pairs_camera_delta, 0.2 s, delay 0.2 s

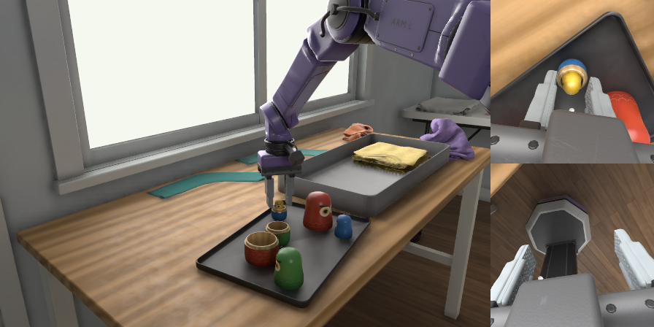R 563 -129 788, 2 95 30, 94 -12 32, 94. L 82 89 934, 3 95 30, 99 -8 15, 36. Base. Camera 418, -2 -95 -30

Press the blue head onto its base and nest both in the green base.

R: position x=+0 y=+0 z=+0 | L: position x=+0 y=-18 z=-6 rotation rx=-0.1 ry=+0.0 rz=+0.0
